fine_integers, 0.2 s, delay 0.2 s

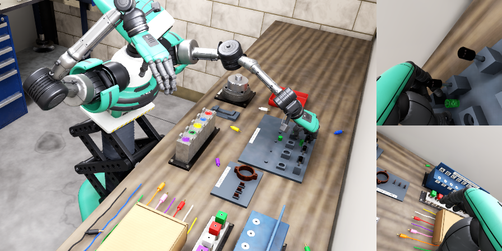R 430 -253 1239, 0 0 -100, 100 0 0, 96, tips 15 -12 123, 21 106 124, 4 106 125, -13 107 122, -28 104 102. L 736 238 929, -16 38 -91, -93 -38 0, 15, tips 15 -26 125, 15 -68 125, 6 -44 74, -10 -41 66, -21 -39 59. Base. Camera 1051 -952 1744, -48 67 -57, 78 62 7
42983,-25284,123865,-22211,-22212,10,9600,1498,-1203,12307,2110,10564,12424,396,10632,12533,-1253,10667,12163,-2814,10435,10223,73599,23787,92872,-23789,15996,5100,1453,1462,-2610,12478,1506,-6771,12537,600,-4353,7406,-1022,-4071,6619,-2125,-3936,5929,0,0,0

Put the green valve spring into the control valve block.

42981,-25282,123872,-22212,-22214,8,9600,1492,-1200,12307,2113,10562,12425,393,10631,12533,-1256,10666,12164,-2816,10434,10224,73619,23838,91697,-23793,15991,5102,494,1462,-3310,12478,1506,-6271,12537,600,-4383,7478,-1026,-4072,6635,-2156,-3937,5859,0,21,3
